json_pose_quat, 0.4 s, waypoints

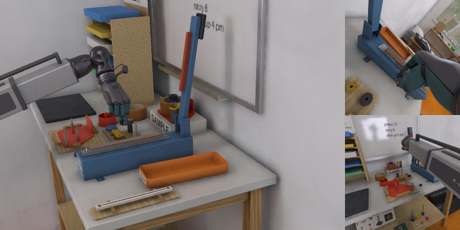R 602 -366 911, 1 0 -100, -27 -96 0, 1, tips 15 32 122, 16 63 122, 7 33 70, -8 29 64, -17 31 57. Base. Camera -313 -1432 1444, 69 63 -35, 66 -75 -4
{"arm": {"position": [0.602, -0.366, 0.911], "rotation": [0.001, 0.991, -0.135, 0.003], "gripper": 0.001, "thumb": [0.015, 0.032, 0.122], "index": [0.016, 0.063, 0.122], "middle": [0.007, 0.033, 0.070], "ring": [-0.008, 0.029, 0.064], "little": [-0.017, 0.031, 0.057]}, "base": [0.000, 0.000, 0.000]}

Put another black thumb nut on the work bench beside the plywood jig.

{"arm": {"position": [0.549, -0.283, 0.907], "rotation": [0.001, 0.981, -0.194, -0.002], "gripper": 0.000, "thumb": [0.017, 0.045, 0.117], "index": [0.017, 0.052, 0.119], "ring": [-0.008, 0.029, 0.063], "little": [-0.017, 0.031, 0.058]}}
